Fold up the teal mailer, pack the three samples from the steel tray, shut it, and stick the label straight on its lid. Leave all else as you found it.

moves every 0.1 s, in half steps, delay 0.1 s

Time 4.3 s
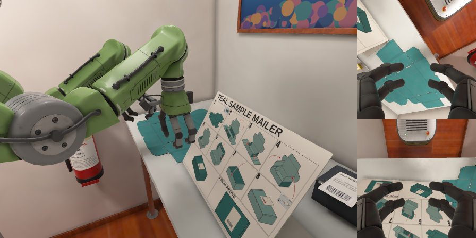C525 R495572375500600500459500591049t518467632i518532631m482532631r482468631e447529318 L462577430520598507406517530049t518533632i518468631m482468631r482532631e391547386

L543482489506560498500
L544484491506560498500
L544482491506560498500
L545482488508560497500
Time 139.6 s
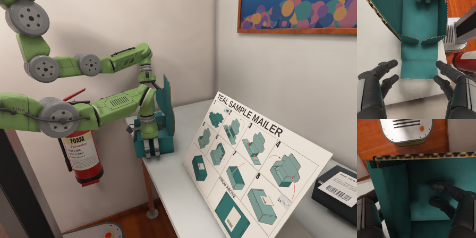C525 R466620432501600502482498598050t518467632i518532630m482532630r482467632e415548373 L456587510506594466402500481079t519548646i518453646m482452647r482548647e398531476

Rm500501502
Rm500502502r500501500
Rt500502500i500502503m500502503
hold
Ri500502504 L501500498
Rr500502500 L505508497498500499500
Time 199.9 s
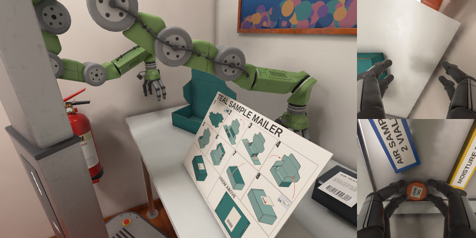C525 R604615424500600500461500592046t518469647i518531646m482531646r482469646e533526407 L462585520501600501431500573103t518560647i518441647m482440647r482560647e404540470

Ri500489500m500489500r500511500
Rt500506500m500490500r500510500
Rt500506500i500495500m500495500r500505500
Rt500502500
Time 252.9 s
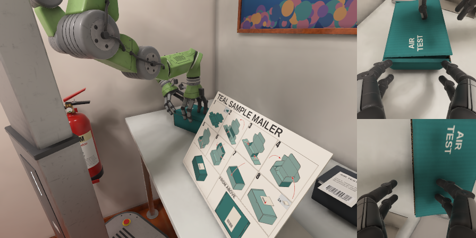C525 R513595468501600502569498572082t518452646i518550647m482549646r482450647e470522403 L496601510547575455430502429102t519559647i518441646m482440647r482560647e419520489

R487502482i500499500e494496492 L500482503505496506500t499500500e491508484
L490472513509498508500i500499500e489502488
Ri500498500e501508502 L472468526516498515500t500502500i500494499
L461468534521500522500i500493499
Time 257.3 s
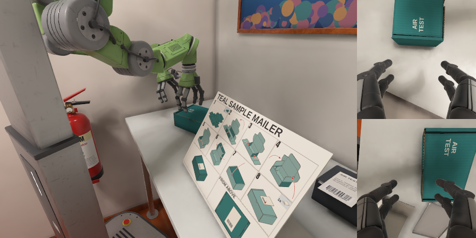C525 R509579463500600500569500572078t518454646i518547647m482547646r482453647e467517398 L485589521527593475431500427099t518557646i518442647m482442647r482557647e415515483

R527430510502498499500t500508500i500488500m500488500r500512500e518492521 L500500497t500492500i500511500m500511500r500488500
R543416518509496496500t500509500i500488500m500488500r500512500e521486522 L508490494504500502500t500496500i500511500m500511500r500488500
R554422522517492490500t500511500i500488500m500488500r500512500 L519482489508500504500t500497500i500511500m500511500r500488500
R561436525524490485500t500512500i500488500m500489500r500512500 L540466480515500506500t500495500i500511500m500511500r500488500
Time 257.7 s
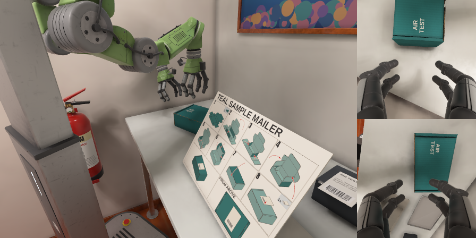C525 R517564467502600505567495574051t518466647i518533647m482532647r482467647e470516402 L486588521526594476431501427075t518546646i518455647m482456647r482542647e415513483

R561450525528488484500t500503499i500494499m500494499r500506499 L559450472523500511500t500493500i500512500m500512500r500488500
R559460523530486483500t500514496i500479493m500479493r500521493 L571440465527500513500t500492500i500512500m500512500r500488500
R559462523531486482500t500503500i500498500m500498500r500502500 L577438463528500514500t500489500i500512500m500512500r500488500
R558462524530486483500t500510498i500487497m500488497r500513497 L574440465528500514500t500488500i500513500m500513500r500488500
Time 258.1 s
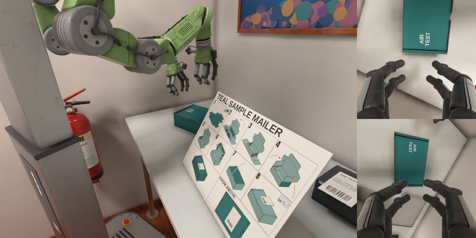C525 R530554473512596526558472576023t518479645i518517644m482517644r482483644e472517402 L499578515519598492431508428053t518538646i518469647m482469647r482529647e422509478

R558462524530486483500t500496502i500508503m500508503r500492503 L565446470524500512500t500488500i500513500m500513500r500488500
R556464526531488482500m500506502r500494502 L546460478516500508500t500488500i500513500m500513500r500488500
R555464527531488482500 L525474487511500504500t500488500i500511500m500508500r500495500
R553462525531486482500 L510488493t500488500i500507499m500506499r500494499
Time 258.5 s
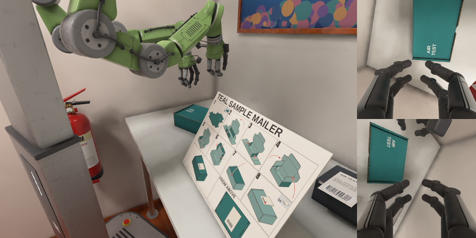C525 R544546479520585548546448573027t518478646i518521646m482521646r482479646e476520402 L512568510510599508430513430024t518523646i518484647m482484647r482515647e434502475

R555462524531486482500e510506500 Li500502499m500502499r500499499e507506500
R556464526531488482500 L497498500500500500500t500494497i500513494m500515494r500485495
R555464527530488483500 Lt500499500i500501500m500502500r500498500
R557464527531486485500 Lt500497499i500504499m500504499r500497499
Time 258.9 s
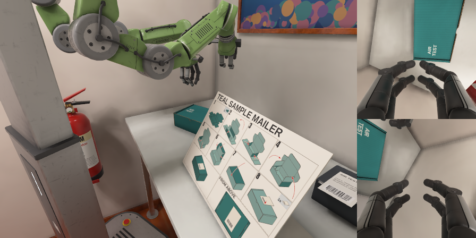C525 R557537485524569568531428563030t518477646i518523646m482523646r482477647e480521403 L513567510510599509430514430004t518512645i518493644m482493645r482508645e435502474

R557464527533486483500 L497500500t500488496i500513494m500513493r500487493
R555466524530488483500 Lt500500501i500497501m500498501r500502501
R548468522526490485500 Lt500500501i500501500m500502500r500498500
R535476517519492489500 Li500499501m500501501r500499501
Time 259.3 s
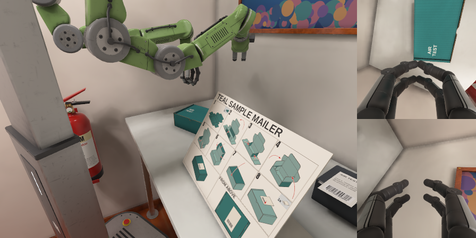C525 R570530492523550583516414548030t518477646i518523646m482523646r482477647e489522405 L513567510510599509430514430000t518509645i518495644m482493645r482507645e435502474

R520484510512496493500 Lt500500501i500496502m500497502r500503502
R506492505 Lm500496501
Lm500497501r500503501
hold
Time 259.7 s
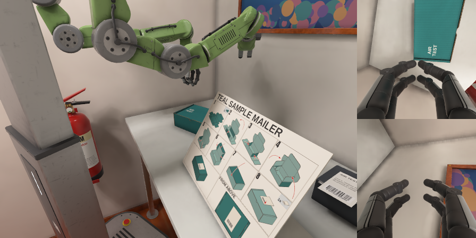C525 R574527494523543588511410541030t518477646i518523646m482523646r482477647e493521406 L513567510510599509430514430003t518510647i518491646m482490646r482510647e435502474

hold
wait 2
R496498501 L496498501
R494498502
hold
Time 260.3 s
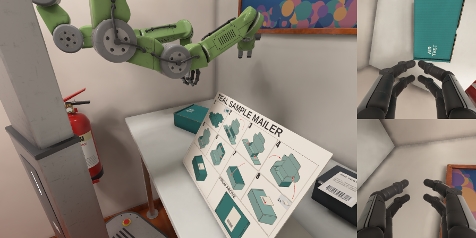C525 R574527494523543587511410541030t518477646i518523646m482523646r482477647e493522406 L513567510510599509430514430004t518510647i518490647m482490647r482510647e435502474

L494498499
hold
hold
L497498502
L494498505 B500499499
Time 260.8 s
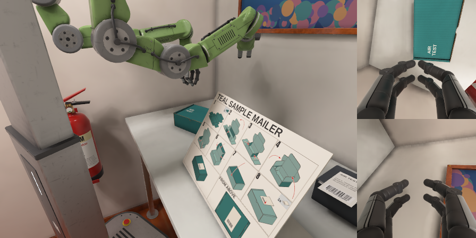C525 R574527494523543587511410541030t518477646i518523646m482523646r482477647e493522406 L512567510510599509430514430004t518510647i518490647m482490647r482510647e435502474

L490500507 B499498497
L488500511500498500500 B498497496
L486498515 B498496495
L482496519500498500500 B497494493
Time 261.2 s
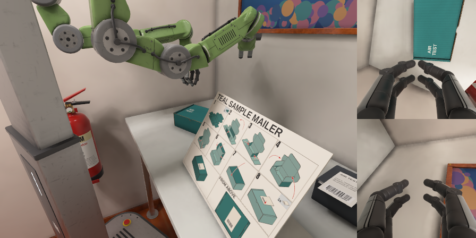C525 R575527492523543587511410541030t518477646i518523646m482523646r482477647e493522405 L512567510510599509430513430004t518510647i518490647m482490647r482510647e435502474

L480496523500496500500 B497493491
L478498527 B496493490
L473500531500496500500 B496492489
L470500536500494500500 B495491488
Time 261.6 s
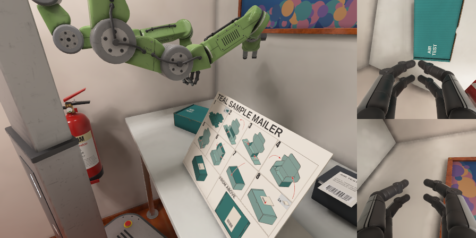C525 R578527485525543587512410541030t518477646i518523646m482523646r482477647e494522400 L512567510510599509430513430004t518510647i518490647m482490647r482510647e436502472

L469496538502494499500 B495490487
L466498541503494500500 B495490486
L465500542501494502500 B494489485
L464498547500494500500 B494488484
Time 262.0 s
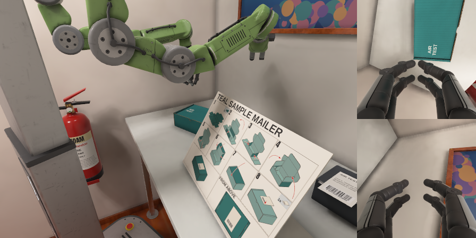C525 R583527474529543586514410540030t518477646i518523646m482523646r482477647e496522392 L512567510510599509430514430004t518510647i518490647m482490647r482510647e437503469

L460498548500494500500 B493487483
L459498550500492500500 B493487482
L458498552500492500500 B493486481
L456498553500492500500 B493486481
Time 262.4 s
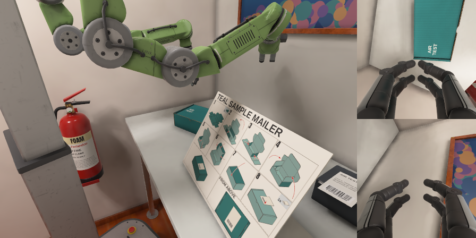C525 R588527460533543584516410540030t518477646i518523646m482523646r482477647e497522382 L512567510510599509430513430004t518510647i518490647m482490647r482510647e439504466

R497498500 L456500555501492501500 B492485481
L455500557501492501500 B492485480
L454498556500492500500 B492485480
L454498558501492499500 B492485479
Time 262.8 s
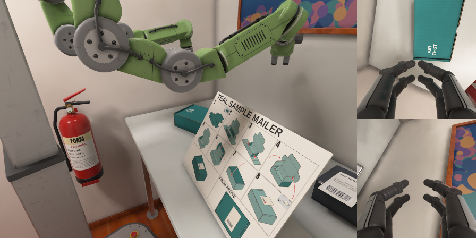C525 R594527443538543582518410539030t518477646i518523646m482523646r482477647e499522370 L512567510510599509430513430004t518510647i518490647m482490647r482510647e441504462

L455498559501492499500 B492485479
L454498558502492501500 B492485480
L454500558502492501500 B492485480
L453500557500492500500 B493485480
